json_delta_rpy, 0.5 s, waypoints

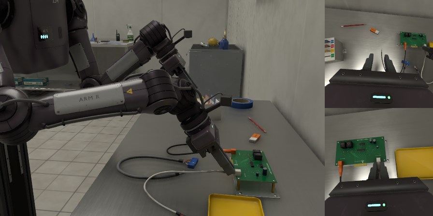R 663 -159 870, 58 4 -81, 6 -100 0, 9. L 546 110 1000, 61 4 -79, 6 -100 0, 32. Camera 639 -813 1201, -20 94 -28, 98 20 0

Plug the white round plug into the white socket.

{"right": {"position": {"x": 1.0, "y": 0.5, "z": -0.2}, "rotation": {"roll": 0.0, "pitch": 0.0, "yaw": -0.1}, "grip": 0.29}, "left": {"position": {"x": 0.1, "y": 0.5, "z": -0.1}}}
